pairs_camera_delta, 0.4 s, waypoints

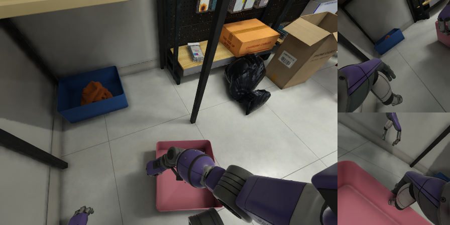R -66 314 752, 0 57 82, -99 11 -8, 0, tips 16 38 124, 22 50 126, 4 50 124, -12 47 121. L -318 448 602, -3 50 86, 37 81 -46, 50, tips 15 -14 125, 21 -79 125, 4 -79 125, -12 -80 122. Base. Head -22 55. Camera 912, 0 -57 -82

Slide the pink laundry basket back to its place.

R: position x=-19 y=+5 z=+2 rotation rx=-0.1 ry=-0.4 rz=-0.6 thumb thumb_x=+3 thumb_y=+31 thumb_z=-15 index index_x=-4 index_y=-19 index_z=-9 middle middle_x=+0 middle_y=-2 middle_z=-1 ring ring_x=+1 ring_y=-7 ring_z=-4 | L: grip=-1 thumb thumb_x=+0 thumb_y=+0 thumb_z=+0 index index_x=+0 index_y=+0 index_z=+0 ring ring_x=+0 ring_y=+1 ring_z=+0 | base forward=+0 left=+0 turn_left=+0.0 | head pan=+0.1 tilt=-0.1
